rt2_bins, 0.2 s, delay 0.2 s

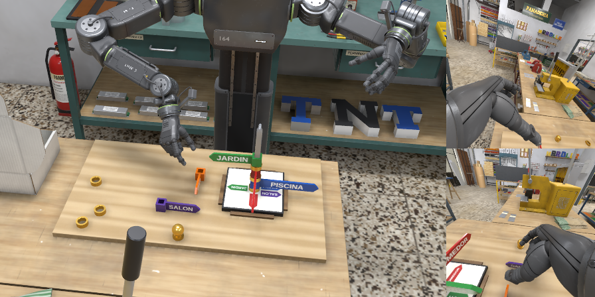R 538 -118 189, 14 55 -82, 97 -24 0, 37, tips 13 5 105, 13 73 105, 6 37 62, -8 34 55, -18 33 50. L 545 301 496, 23 -80 -55, -96 -28 0, 81, tips 13 10 103, 18 -89 104, 3 -89 105, -11 -90 102, -24 -88 86. Base. Camera 1658 74 1154, -77 -6 -64, -11 99 3

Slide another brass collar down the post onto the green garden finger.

0 139 96 113 134 125 114 139 128 128 128 128 128 128 128 128 128 128 128 128 128 128 128 128 128 128 128 128 128 0 128 128 128 128 128 128 128 128 128 128 128 128 128 128 128 128 128 128
